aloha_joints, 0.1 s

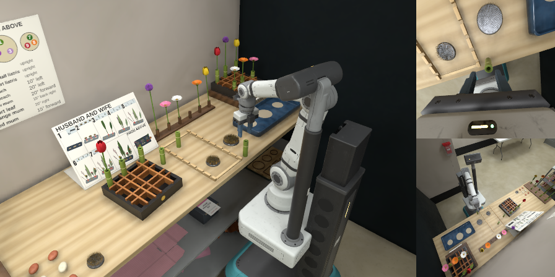R joints 13 -17 131 1 65 1, 330 -60 140, 2 1 -100, -24 -97 -1, 44. Torso joints 296. Base. Camera -425 988 1034, 56 -59 -58, -74 -67 -2
[0.226, -0.294, 2.288, 0.014, 1.129, 0.012, 0.40, 0.296, 0.000, 0.000, 0.000]

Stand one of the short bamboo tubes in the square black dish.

[0.252, -0.282, 2.318, 0.000, 1.100, 0.004, 0.40, 0.296, 0.000, 0.000, 0.000]
